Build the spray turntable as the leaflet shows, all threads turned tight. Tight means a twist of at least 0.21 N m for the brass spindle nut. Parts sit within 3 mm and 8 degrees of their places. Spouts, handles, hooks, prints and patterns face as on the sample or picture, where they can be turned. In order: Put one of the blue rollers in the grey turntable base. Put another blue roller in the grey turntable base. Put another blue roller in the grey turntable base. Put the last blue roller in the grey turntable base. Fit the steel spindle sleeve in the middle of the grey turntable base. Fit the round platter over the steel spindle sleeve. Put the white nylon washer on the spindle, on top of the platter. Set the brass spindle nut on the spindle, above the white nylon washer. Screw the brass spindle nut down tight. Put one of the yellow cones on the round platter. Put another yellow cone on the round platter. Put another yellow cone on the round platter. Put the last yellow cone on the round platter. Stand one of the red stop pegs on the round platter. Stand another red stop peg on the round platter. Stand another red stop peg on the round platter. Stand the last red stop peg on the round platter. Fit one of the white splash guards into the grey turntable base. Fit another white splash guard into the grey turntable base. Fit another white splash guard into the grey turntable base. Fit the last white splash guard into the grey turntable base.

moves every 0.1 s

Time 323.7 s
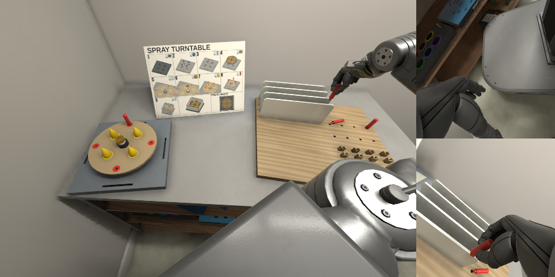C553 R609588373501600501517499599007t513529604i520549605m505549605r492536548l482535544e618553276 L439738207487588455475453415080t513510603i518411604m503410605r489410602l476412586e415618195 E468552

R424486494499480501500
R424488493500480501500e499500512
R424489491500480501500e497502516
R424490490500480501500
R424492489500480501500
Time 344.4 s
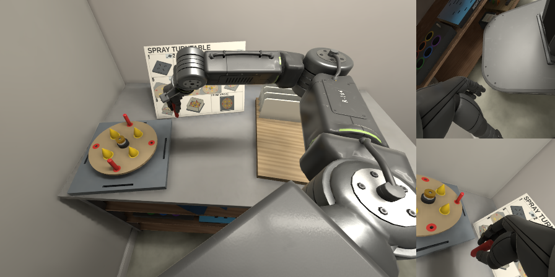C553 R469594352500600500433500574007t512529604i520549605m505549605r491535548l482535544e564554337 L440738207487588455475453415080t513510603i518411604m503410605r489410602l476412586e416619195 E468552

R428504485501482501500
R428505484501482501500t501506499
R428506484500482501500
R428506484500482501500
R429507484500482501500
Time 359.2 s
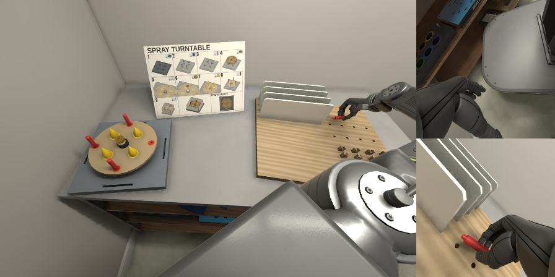C553 R642624377500600500498500600010t512528604i520550605m505552605r492535549l482534544e614558291 L439738207487588455475453415080t513510603i518411604m503410605r489410602l476412586e415618195 E468552

R499485499
R498470498
R496451498500499499500
R491439497500497498500
R483434496501493496500
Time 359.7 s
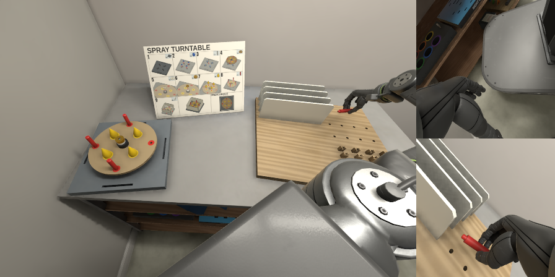C553 R641612377501600500497500600010t512528604i520550605m505552605r492535549l482534544e616554287 L439738207487588455475453415080t513510603i518411604m503410605r489410602l476412586e415619195 E468552

R472437494501490494500
R460453492502486491500
R450471490502482489500
R443486489503480488500
R440494488504478488500e503494478
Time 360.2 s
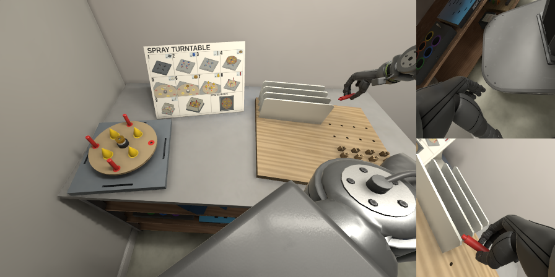C553 R626595374513599504478499598010t512528604i520550605m505552605r492535549l482534544e618547277 L439738207487588455475453415080t513510603i518411604m503410605r489410602l476412586e415619195 E468552

R439499487505478488500e502495482
R439500487506478489500e502498483
R438500487506478489500
R439500486507478489500
R438501486507478490500
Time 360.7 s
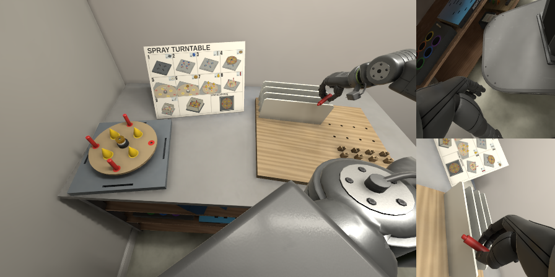C553 R603594370527594518450498586010t512528604i520550605m505552605r492535549l482534544e619545270 L439738207487588455475453415080t513510603i518411604m503410605r489410602l476412586e416619195 E468552

R439501486508478490500
R439501486508478491500e500500498
R439501486509478492500e500504501
R439501486510478492500e500507504
R440500486511478493500
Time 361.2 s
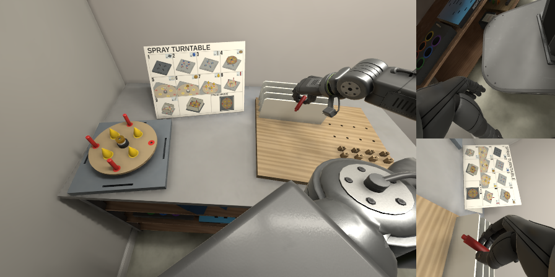C553 R579594365531587539426497567010t512528604i520550605m505552605r492535549l482534544e619545269 L439738207487588455475453415080t513510603i518411604m503410605r489410602l476412586e416619195 E468552

R441500486511478493500
R441500486511478494500
R441500487512478494500
R441501487513478495500e499514517
R442501487513479496500
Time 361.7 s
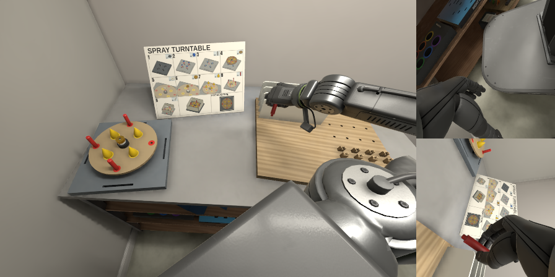C553 R557594361525577559410496544010t512528604i520550605m505552605r492535549l482534544e619548274 L439738207487588455475453415080t513510603i518411604m503410605r489410602l476412586e416619195 E468552

R442500486513479497500
R443500487513479498500
R453501490511482499500
R470500494507488499500
R486500497
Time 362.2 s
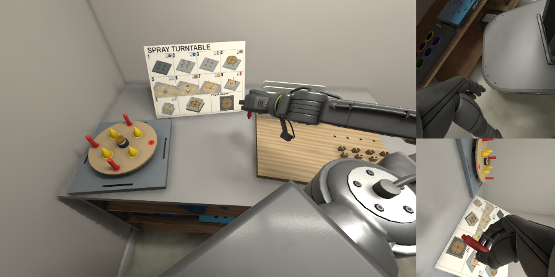C553 R534594356508564577401494515010t512528604i520550605m505552605r492535549l482534544e617552284 L439738207487588455475453415080t513510603i518411604m503410605r489410602l476412586e415618195 E468552

hold
hold
Rt500506498i500496499r500501499
hold
hold
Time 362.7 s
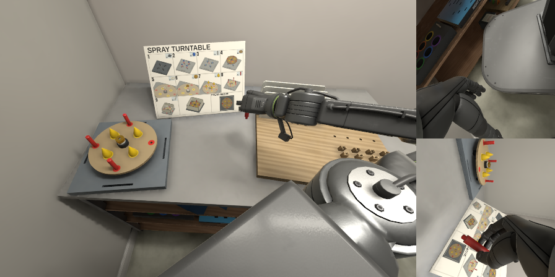C553 R533594356506563577401494513010t512528604i520550605m505551605r492535548l482534544e617552284 L439738207487588455475453415080t513510603i518411604m503410605r489410602l476412586e415618195 E468552

hold
R501500499
hold
hold
hold
R494504499496502501500
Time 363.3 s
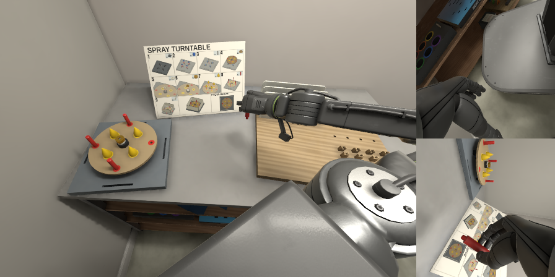C553 R533594356506563577401494513009t511528604i520550605m505551605r492536548l482534544e617552284 L439738207487588455475453415080t513510603i518411604m503410605r489410602l476412586e415618195 E468552

R488509498491504503500t502505499i499498499m500498500r500500501
R481516498485506505500t502504499l500500501
R477520498481507506500i500498500r500500502
R474523497478508506500t501503499i500498500m500499499r500499502l500500502
R473524497477509506500
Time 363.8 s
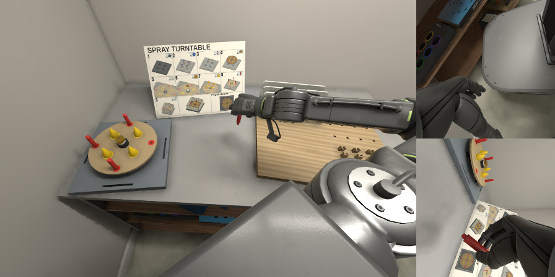C553 R526601355508578562403492522010t513528604i520550605m505551606r492535550l482534545e613553295 L439738207487588455475453415080t513510603i518411604m503410605r489410602l476412586e415618195 E468552

R472524497477509506500
R472525496477509507500m500499500r500500501
R472525496477509507500t500503500l501499501
R473525497477509507500r500500501
R473525497477509507500i500499499
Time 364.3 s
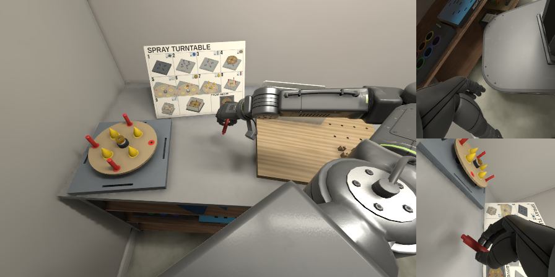C553 R515612353506594533407493537011t512527605i520550605m505552605r492535551l482533547e604555310 L439738207487588455475453415080t513510603i518411604m503410605r489410602l476412586e415618195 E468552

R474526497478509507500
R475531497478509506500
R477536497480508506500e474505526
R483542498486506504500e477508521
R490543499492503503500e481509516
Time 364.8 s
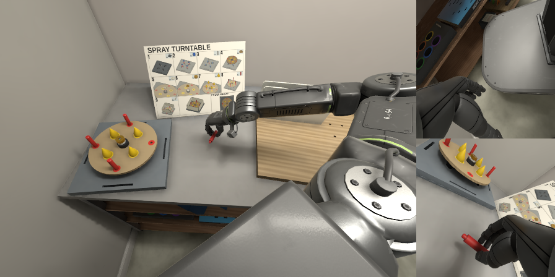C553 R505626351501600503413499549011t512528605i520551605m505552606r492534552l482533547e594558320 L440738207487588455475453415080t513510603i518411604m503410605r489410602l476412586e416618195 E468552

R496537498
R499526498
R501515498
hold
R500502499
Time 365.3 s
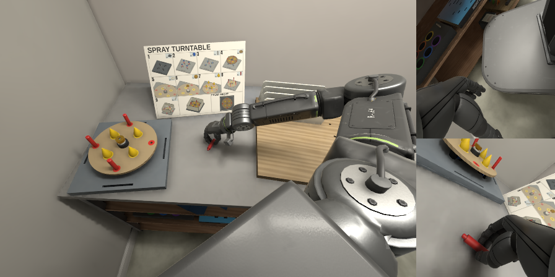C553 R504636351499600500413500550011t512528605i520551605m505552606r492534552l482533547e590560323 L440738207487588455475453415080t513510603i518411604m503410605r489410602l476412586e416618195 E468552

hold
hold
Rt500501500m500499500
Rt500501500i500499500m500499500
Rt500499500i500501500m500501500
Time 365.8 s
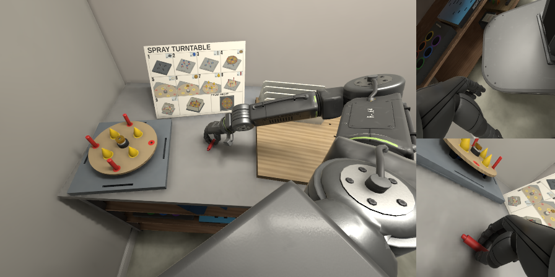C553 R504637351499600500413500550011t512527605i520550605m505552606r492534552l482533547e590560323 L439738207487588455475453415080t513510603i518411604m503410605r489410602l476412586e416618195 E468552

Rt500498500i500502500m500502500
Rt500498500i500503500m500503500
Rt500496500i500504500m500504500
Rr500500502l500500501
hold
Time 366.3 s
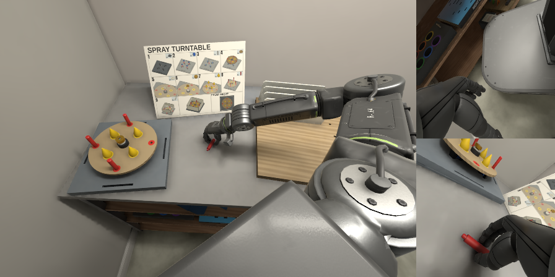C553 R504637351499600500413500550018t512524605i520554605m505555606r492534552l482533547e590560323 L439738207487588455475453415080t513510603i518411604m503410605r489410602l476412586e416618195 E468552

Rm500500499l500500501
Rr500500502l500500501
Rl500500501
R500501499t501500499l500500501
Rl500500501
R500502499l500500501
hold
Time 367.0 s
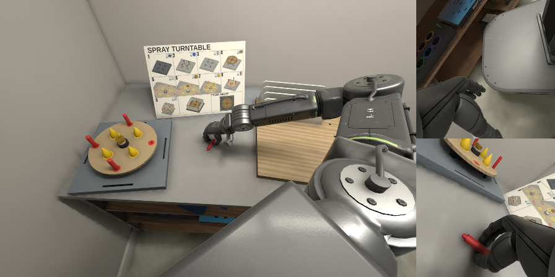C553 R504637351499600500413499550020t513523604i520555605m505556605r492534555l482533549e590561323 L439738207487588455475453415080t513510603i518411604m503410605r489410602l476412586e416618195 E468552

R500501499r500499501
hold
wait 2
Rt500504500i500496500m500496500
hold
Rm500496500
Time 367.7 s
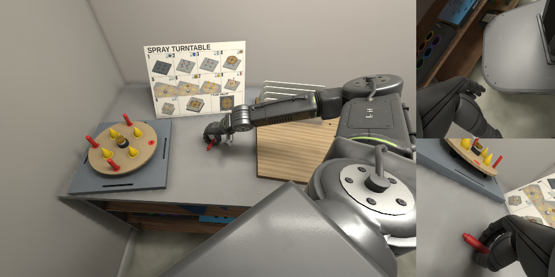C553 R504638351499600500413500550015t513525604i520553605m505553605r492533556l482533550e590561323 L439738207487588455475453415080t513510603i518411604m503410605r489410602l476412586e416618195 E468552

Rt500503500i500496500m500496500
Rt500503500
Rt500499500i499501500m500501500
Rt500503499i499500499m500499499r500501498l500500499
Rr500500498l500500498
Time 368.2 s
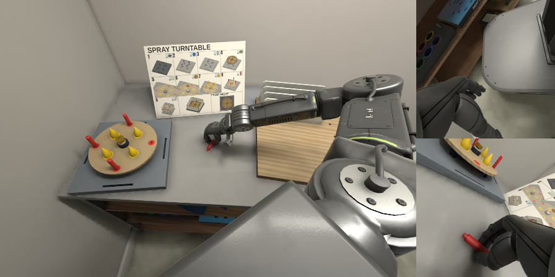C553 R504638351500600500413500550012t513526604i520551605m505551605r492534555l482533550e590561323 L440738207487588455475453415080t513510603i518411604m503410605r489410602l476412586e416618195 E468552

Rt500504499i500498500r500500497
Rm500498500l501500498
Rr500500498
Rr500501498
Rl500501499
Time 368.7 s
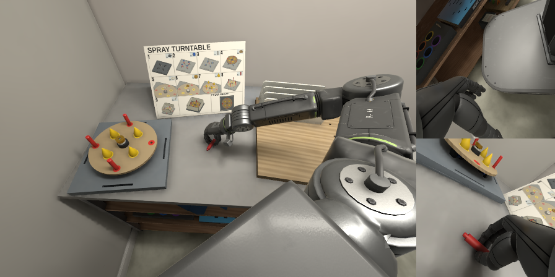C553 R504638351499600500413500550011t513527604i520551605m506551605r492534552l482533547e590561323 L440738207487588455475453415080t513510603i518411604m503410605r489410602l476412586e416618195 E468552

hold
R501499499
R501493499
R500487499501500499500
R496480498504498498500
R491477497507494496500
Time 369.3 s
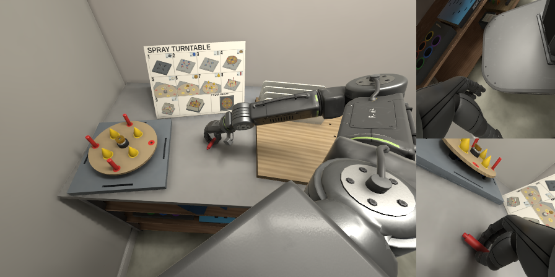C553 R504634351500600501413500549011t513527604i520551605m506551605r492535551l482534546e590560323 L439738207487588455475453415080t513510603i518411604m503410605r489410602l476412586e416618195 E468552

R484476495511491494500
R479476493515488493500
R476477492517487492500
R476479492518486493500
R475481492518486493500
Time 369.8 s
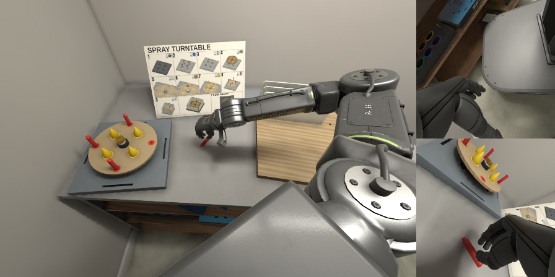C553 R496625349508597521406500535007t513529603i520549605m505549605r492535551l482534546e586559326 L440738207487588455475453415080t513510603i518411604m503410605r489410602l476412586e416618195 E468552

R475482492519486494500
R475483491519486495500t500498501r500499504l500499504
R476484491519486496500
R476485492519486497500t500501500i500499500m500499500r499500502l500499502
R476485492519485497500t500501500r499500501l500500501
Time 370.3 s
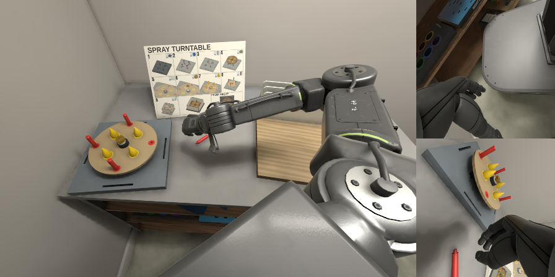C553 R487619347508589545402500517008t513528604i520549605m505549605r492534554l482533550e578559331 L440738207487588455475453415080t513510603i518411604m503410605r489410602l476412586e416618195 E468552

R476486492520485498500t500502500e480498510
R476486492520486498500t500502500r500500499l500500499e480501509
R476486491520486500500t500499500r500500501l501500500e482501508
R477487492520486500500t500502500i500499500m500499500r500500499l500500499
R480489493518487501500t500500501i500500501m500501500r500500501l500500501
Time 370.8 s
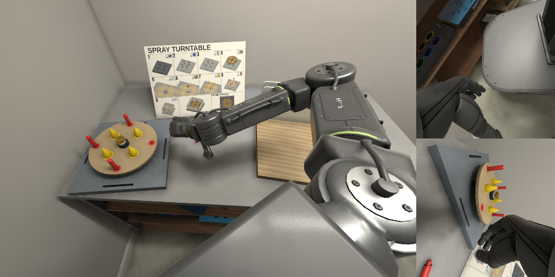C553 R476613344496571571400500495005t513530604i520548605m505548605r491534555l482533549e570560334 L440738207487589455475453415080t513510603i518411604m503410605r489410602l476412586e416619195 E468552

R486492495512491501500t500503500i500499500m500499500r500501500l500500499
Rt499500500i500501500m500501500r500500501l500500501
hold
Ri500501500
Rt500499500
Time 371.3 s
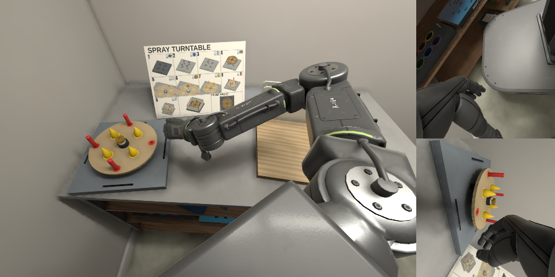C553 R472610344490563577401500487005t512531604i520549605m505549605r491534555l482533550e568561335 L440738207487588455475453415080t513510603i518411604m503410605r489410602l476412586e416618195 E468552

R502499500498502500500t500494500i500506500m500506500
R504498502495506500500t500489500i500511500m500511500
R507499505491510500500
R511502508487514500500
R513506510485516500500
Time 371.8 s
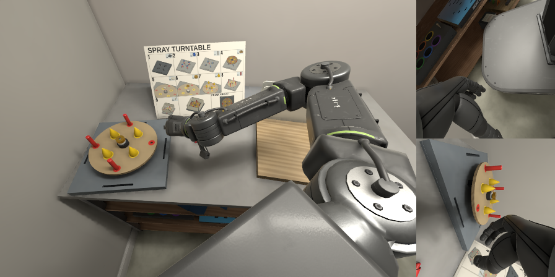C553 R475611345499571571400499499027t512520604i520559605m505559605r491534555l482533550e568560335 L440738207487588455475453415080t513510603i518411604m503410605r489410602l476412586e416618195 E468552

R514508511484518501500
R514510511483519501500
R514511510483519502500
R514511511483519503500
R515512511484519505500
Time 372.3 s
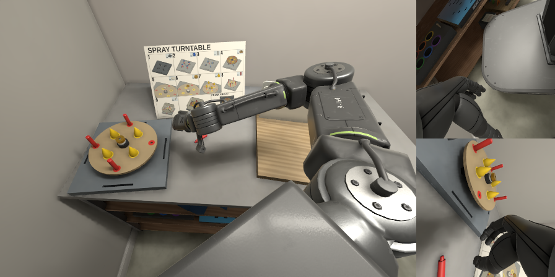C553 R480615349512584553402500522027t512520604i520560605m505560605r491534555l482533550e570560334 L440738207487588455475453415080t513510603i518411604m503410605r489410602l476412586e416618195 E468552

R515512511484519506500
R515512511484519506500
R515512511484519507500
R515513511485519508500e510499496
R516513510486519509500e510500495
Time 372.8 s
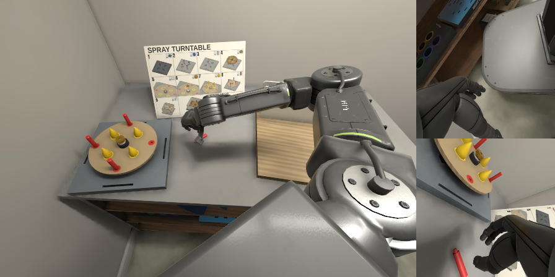C553 R486621353515595528412500547027t512520604i520560605m505560605r491534555l482533550e574561333 L440738207487588455475453415080t513510603i518411604m503410605r489410602l476412586e416618195 E468552

R516513511486519509500e512502494
R516513511486519510500e513504493
R516513511487518511500
R515512509489517511500
R513510507491514509500
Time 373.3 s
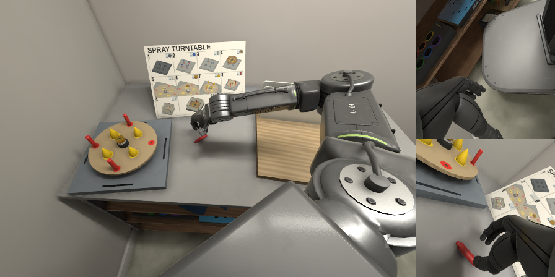C553 R493627357504600505429500570027t512520604i520560605m505560605r491534555l482533550e579562330 L440738207487588455475453415080t513510603i518411604m503410605r489410602l476412586e416618194 E468552

R510507505494511507500
R505503503
hold
hold
hold
R500509498
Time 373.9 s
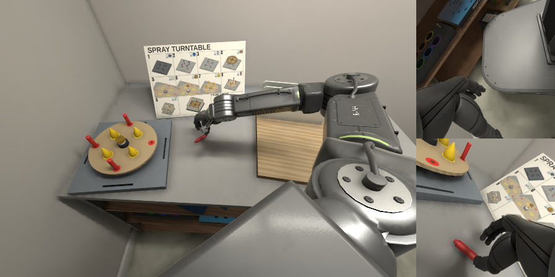C553 R494628359500600500434500575027t512520604i520560605m505560605r491534555l482533550e581563329 L440738207487588455475453415080t513510603i518411604m503410605r489410602l476412586e416618195 E468552

R500519497
R500525497
R500524498
R500517498500499500500
R500509499
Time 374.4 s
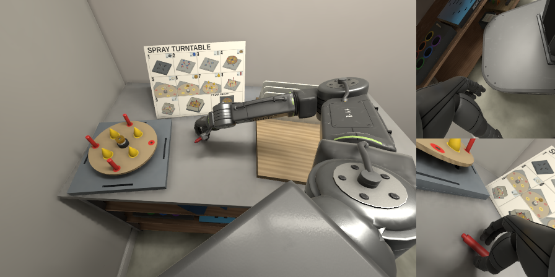C553 R494637358500600500434500575027t512520604i520560605m505560605r491534555l482533550e580566329 L440738207487588455475453415080t513510603i518411604m503410605r489410602l476412586e416618194 E468552

hold
hold
hold
Rt500505500i500495500m500495500
Rt500510500i500489500m500490500
Rt501504500i500499500m500499500
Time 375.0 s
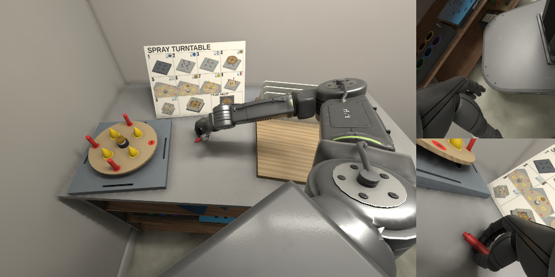C553 R494638358500600500434500575019t512523604i520555605m506555605r491534555l482533550e579567329 L440738207487588455475453415080t513510603i518411604m503410605r489410602l476412586e416618195 E468552

Rt501508498i499497499m500498499r500500498l501500498
Rt501508498i499497499m500497499
Rr500500497l501500498
Rl501500498
Rr500500498
Ri500497499r500500498l500500498
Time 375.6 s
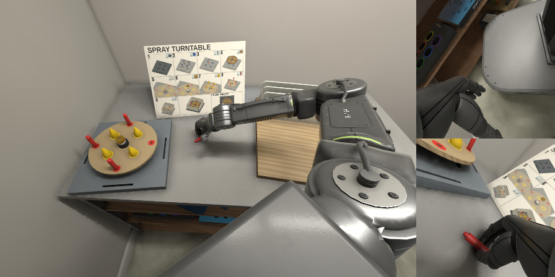C553 R494638358500600500434500575010t513529604i519552605m506553605r492534552l483533547e579567329 L440738207487588455475453415080t513510603i518411604m503410605r489410602l476412586e416618195 E468552

Rr500500498l500500498
R500498499r500500498
R500493499
R500487499
R497484497503497497500t500506498r500501499l500501499
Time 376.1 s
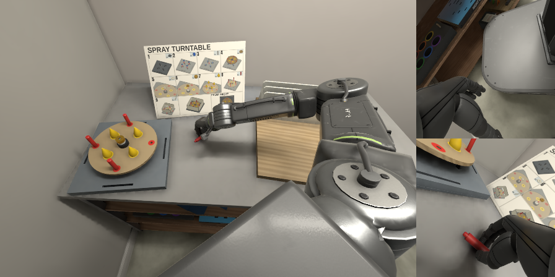C553 R494636358500600500434500575010t513529604i520552605m506553605r492533550l482533545e580566329 L440738207487588455475453415080t513510603i518411604m503410605r489410602l476412586e416618194 E468552

R493483495505493494500
R487484493509488491500
R483485492511485489500
R481485490513484488500e480494511
R481486489514483488500t501505499r500501499l500501499
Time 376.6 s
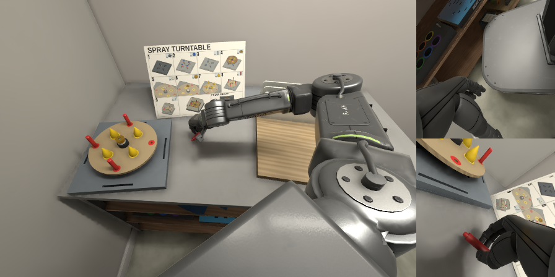C553 R489630356511599513423500564010t513530604i520552605m506553605r492534549l482534544e575564332 L440738207487588455475453415080t513510603i518411604m503410605r489410602l476412586e416618195 E468552

R481486489515483489500
R481487489515483490500
R481488489515483491500
R481489490516483491500
R482489489517483492500
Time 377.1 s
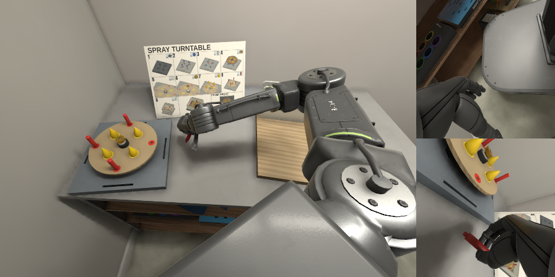C553 R482625353518591537410500543010t513529604i520552605m506553605r492535548l482535544e567563335 L440738207487588455475453415080t513510603i518411604m503410605r489410602l476412586e416618195 E468552

R482489489517483493500
R482489489517483494500
R482489489517483495500
R483490490518483496500e486498504
R483490489518483497500
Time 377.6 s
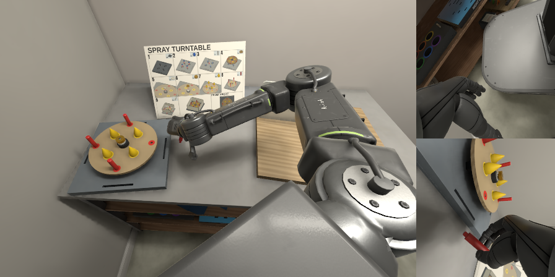C553 R474620350513577562402500521010t513529604i520552605m506553605r492535548l482535544e561563337 L440738207487588455475453415080t513510603i518411604m503410605r489410602l476412586e416618195 E468552

R483490489518483497500
R483490489518483498500
R483490490518483499500
R484491490518483500500
R484492490518483501500
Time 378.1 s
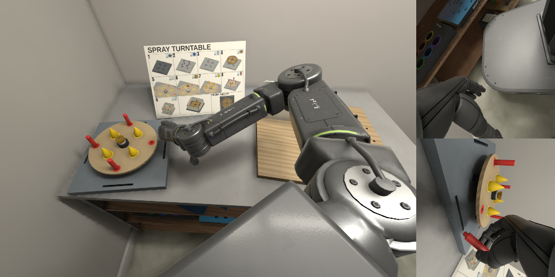C553 R467615346497559581400500497010t513529604i520552605m506553605r492535548l482535544e557563338 L440738207487588455475453415080t513510603i518411604m503410605r489410602l476412586e416618195 E468552

R484492490519483502500
R484492491518483502500
R484492491518483503500e497503500
R484493491518483504500e498503500
R484494491518483505500
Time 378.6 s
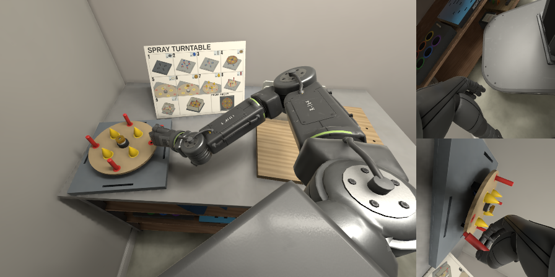C553 R459612343475536590404501473010t513529604i520552605m506553605r492535548l482535544e556565338 L440738207487588455475453415080t513510603i518411604m503410605r489410602l476412586e416618195 E468552

R484495491517482506500
R484495492517482507500
R484497492517483508500
R485499492516483508500
R487504493514485507500
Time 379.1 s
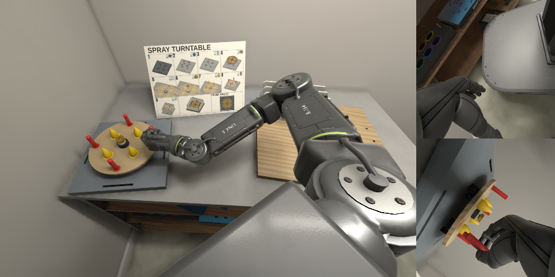C553 R452610340451511587413500451010t513529604i520552605m506553605r492535548l482535544e556570337 L440738207487589455475453415080t513510603i518411604m503410605r489410602l476412586e416618195 E468552

R490508495511488506500e496511498
hold
R498504498503496502500
hold
hold
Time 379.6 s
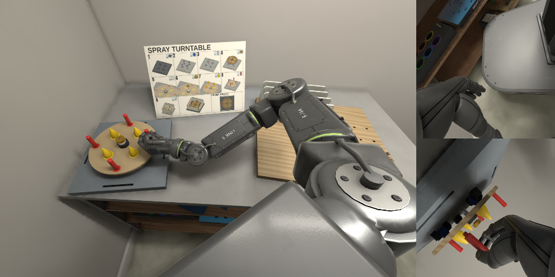C553 R449611338442500581419501442010t513529604i520552605m506553605r492535548l482535544e555572336 L440738207487589455475453415080t513510603i518411604m503410605r489410602l476412586e416618195 E468552

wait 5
R501499500
hold
hold
hold
R500502499
R499504499
R499506499
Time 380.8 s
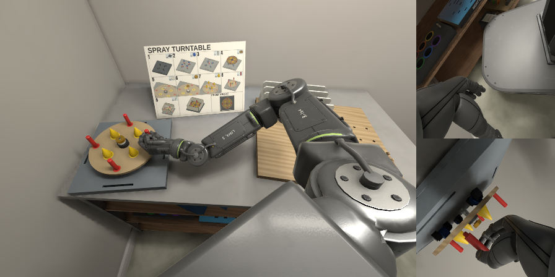C553 R449612338442500581419501442010t513529604i520552605m506553605r492535548l482535544e555573336 L440738207487589455475453415080t513510603i518411604m503410605r489410602l476412586e416618195 E468552

R500506499
R501506499
R501505499t500506498m499496499
hold
hold
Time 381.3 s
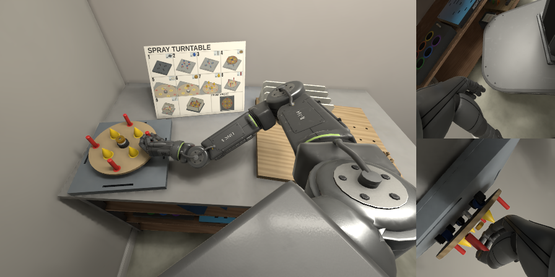C553 R448614338442500581419501442010t513529604i520552605m505552605r492535548l482535544e554574336 L440738207487589455475453415080t513510603i518411604m503410605r489410602l476412586e416618195 E468552

R500500499
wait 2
R501502499
R501504499
R501504499
hold
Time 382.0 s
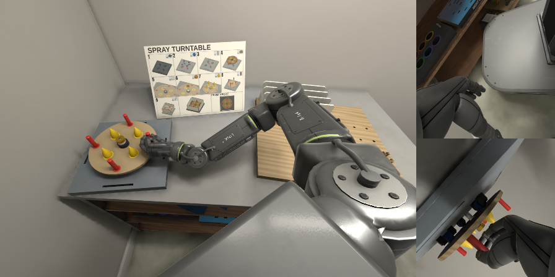C553 R448616338442500581419501442010t513529604i520552605m505552605r492535548l482535544e554575336 L440738207487589455475453415080t513510603i518411604m503410605r489410602l476412586e416618195 E468552

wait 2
Rt501503499i500499500m500498499
Rt501500500i500500501m500499500
Rt500499500i500501500m500501500
Rt500499500i500502500m500502500
Rt500498500i500503499m500503500
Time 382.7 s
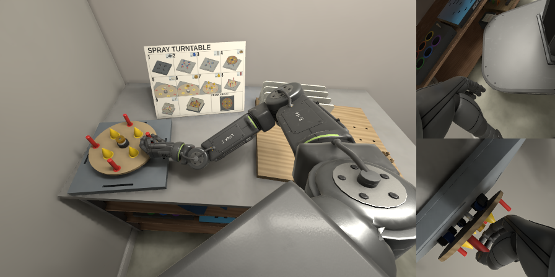C553 R448616338442500581419501442013t512528604i520553605m505553605r492535548l482535544e554575336 L440738207487589455475453415080t513510603i518411604m503410605r489410602l476412586e416618195 E468552

Rt500497500i500503500m500503500
Rt500494500i500504500m500504500r500500502l500500501
Rr500500503l500498504
Rt500496500r500499503
Rr500498503l500499502
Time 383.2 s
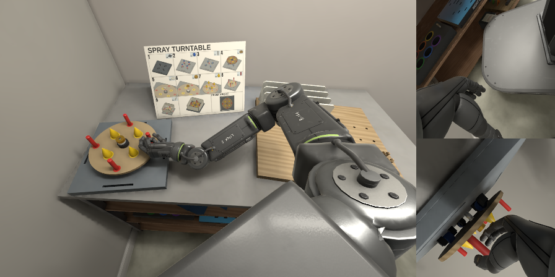C553 R448616338442500581419501442024t512521604i520558605m505558605r492534551l482533547e554575335 L440738207487589455475453415080t513510603i518411604m503410605r489410602l476412586e416618195 E468552

R500494499r500498503l500500501
R500483499l501500501
R502473500500501500500r500501503l501500503
R504466500500502500500r500501501l500500501e507480504
R512467503497505499500r500501501l500500501
